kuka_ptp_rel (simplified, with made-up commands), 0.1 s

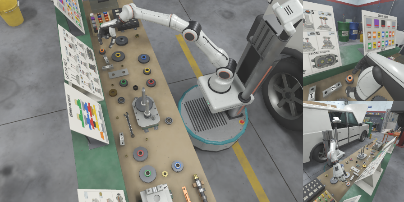R joints 38 45 48 11 57 -12, 793 -414 902, 32 34 -88, 74 -67 0, 32, tips 21 30 176, 21 103 178, 9 62 105, -14 57 94, -30 56 85. Torso joints 286. Base. Camera 825 801 2060, -15 -50 -85, -96 28 1

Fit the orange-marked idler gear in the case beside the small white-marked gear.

PTP_REL {A1 -0.30, A2 2.23, A3 -2.30, A4 -0.23, A5 -0.08, A6 0.42}
